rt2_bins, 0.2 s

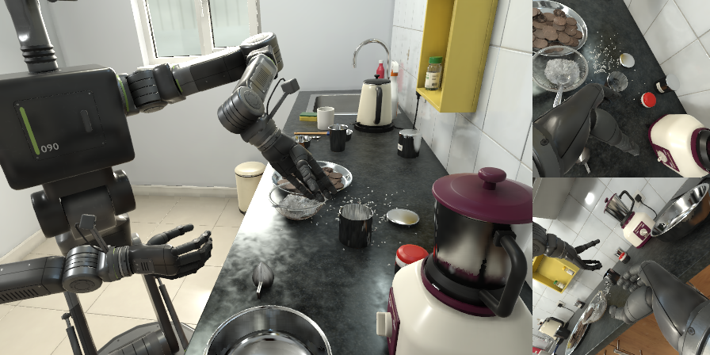R 387 163 1009, -26 97 0, 97 26 0, 42, tips 15 18 124, 21 75 125, 4 75 125, -12 76 121, -28 78 109. L 535 382 1097, 82 3 -58, 38 -78 50, 96, tips 15 10 124, 21 -103 125, 4 -104 126, -12 -105 122, -27 -100 105. Camera 980 -40 1410, -76 50 -42, 57 82 -6

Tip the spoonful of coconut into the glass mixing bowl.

0 128 128 128 128 128 128 144 128 128 128 128 128 128 128 128 128 128 128 128 128 128 128 132 135 128 141 145 108 0 128 128 128 128 128 128 128 128 128 128 128 128 128 128 128
